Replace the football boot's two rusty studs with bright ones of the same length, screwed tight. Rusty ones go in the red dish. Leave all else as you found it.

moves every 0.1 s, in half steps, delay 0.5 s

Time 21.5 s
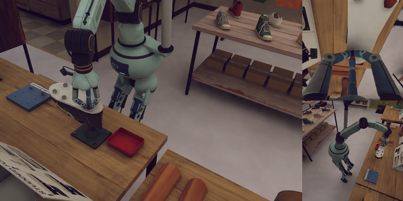C538 R454646428500600500579500561011t500487646i511506647m488506647e466552508

R500500500502618500500t500499500
R500500500500618500500
R500500500500618502500
R500500500502620502500
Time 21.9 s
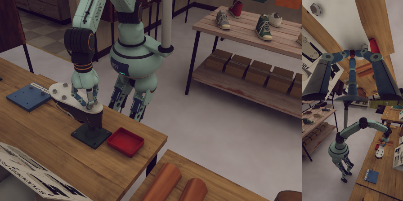C538 R454646428500600500599500485016t500484646i514508646m486508646e466552509

R500500500502620500500
R500500500500620500500
R500500500500620500500
R500500500500620500500
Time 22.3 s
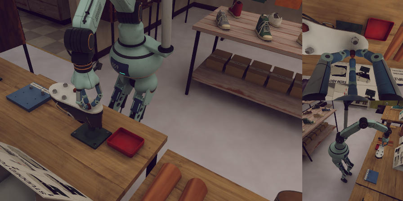C538 R454646428500600500551499414017t500483646i514508646m485508647e466552509

R500500500502620500500
R500500500502618500500
R500500500500618500500
R500500500500618502500
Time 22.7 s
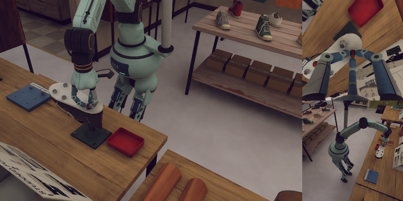C538 R454646428500600500464500407017t500483646i514508646m485508647e466552509

R500500500502620502500
R500502500502620500500
R500502500500620500500
R500502500500620502500t500505500i496498500m504498500
